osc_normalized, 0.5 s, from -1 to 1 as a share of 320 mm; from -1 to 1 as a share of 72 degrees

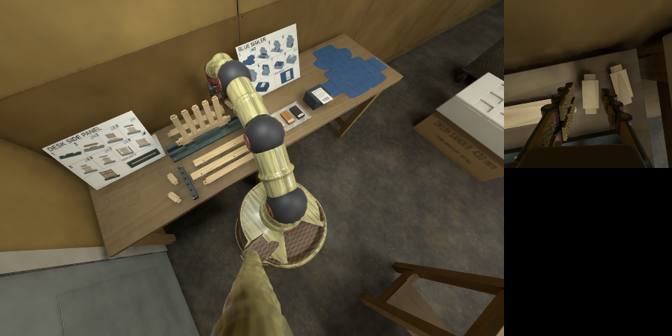R 832 -219 77, 20 -6 -98, -27 -96 1, 43. Base. Camera 26 152 955, 30 -25 -92, -63 -77 0

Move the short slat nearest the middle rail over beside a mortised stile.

[-0.023, -0.011, -0.073, 0.000, 0.000, 0.000, 0.34, 0.000, 0.000, 0.000]
